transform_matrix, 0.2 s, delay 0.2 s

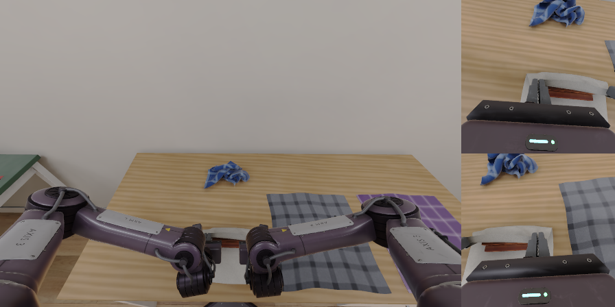R 354 -82 890, 68 0 -74, 0 -100 0, 2. L 357 82 891, 68 0 -73, 0 -100 0, 2. Base. Head 0 45. Camera 136 0 1535, 70 0 -71, 0 -100 0
right matrix: 0.735 -0.003 0.678 0.354 -0.001 -1.000 -0.003 -0.082 0.678 0.001 -0.735 0.890; gripper: 0.002
left matrix: 0.730 -0.003 0.684 0.357 -0.002 -1.000 -0.003 0.082 0.684 0.001 -0.730 0.891; gripper: 0.002
base: 0.000 0.000 0.000
head: -0.002 0.786

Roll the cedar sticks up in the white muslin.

right matrix: 0.707 -0.003 0.707 0.338 -0.001 -1.000 -0.003 -0.082 0.707 0.001 -0.707 0.884; gripper: 0.003
left matrix: 0.708 -0.004 0.707 0.342 -0.003 -1.000 -0.002 0.083 0.707 -0.001 -0.708 0.885; gripper: 0.003
head: -0.001 0.786
